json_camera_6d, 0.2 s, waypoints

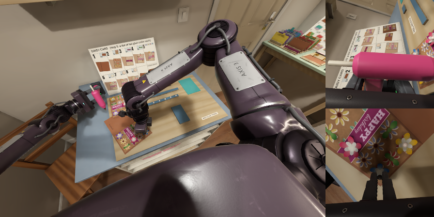R -97 116 595, 0 57 82, 6 -82 57, 9. L -357 -95 620, 59 -59 55, 8 72 69, 48. Base. Head -23 55. Camera 599, 0 -57 -82
{"right": {"position": [-0.097, 0.116, 0.595], "rotation": [-0.998, -0.049, 0.029, 0.057, -0.818, 0.572], "gripper": 0.009}, "left": {"position": [-0.357, -0.095, 0.620], "rotation": [0.802, 0.368, -0.471, 0.078, 0.717, 0.693], "gripper": 0.048}, "base": [0.000, 0.000, 0.000], "head": [-0.395, 0.959]}

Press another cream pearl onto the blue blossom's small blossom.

{"right": {"position": [-0.098, 0.124, 0.606], "rotation": [-0.998, -0.054, 0.031, 0.062, -0.820, 0.569], "gripper": 0.014}, "left": {"position": [-0.357, -0.096, 0.620], "rotation": [0.802, 0.369, -0.470, 0.078, 0.716, 0.694], "gripper": 0.047}, "base": [0.000, 0.000, 0.000], "head": [-0.395, 0.959]}
